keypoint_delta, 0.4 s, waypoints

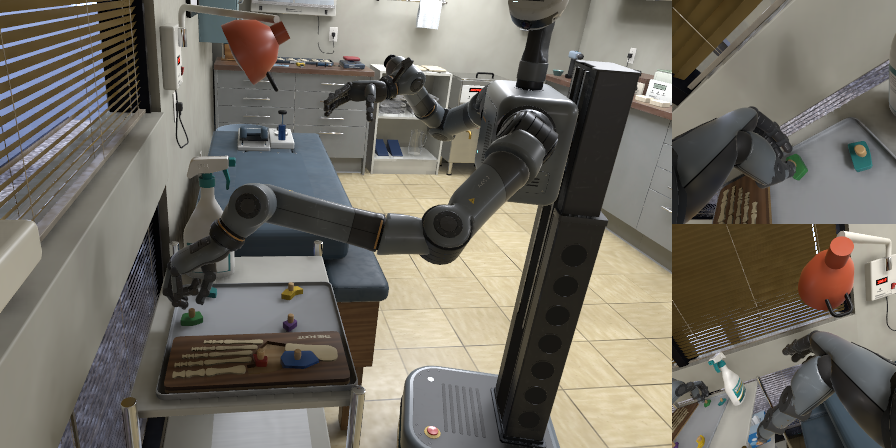R 52 284 1388, -35 54 -76, -94 -17 31, 96, tips 17 -13 122, 29 106 124, 6 107 125, -18 107 121. L -234 541 852, -3 100 0, 96 3 28, 12, tips 17 -32 123, 25 -61 124, 6 -61 124, -13 -40 67. Camera 1414, 3 40 92, 100 -6 0

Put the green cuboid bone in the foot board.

R500500500 L502509495509500503490500498t500505500i500495500m500495500r500500500
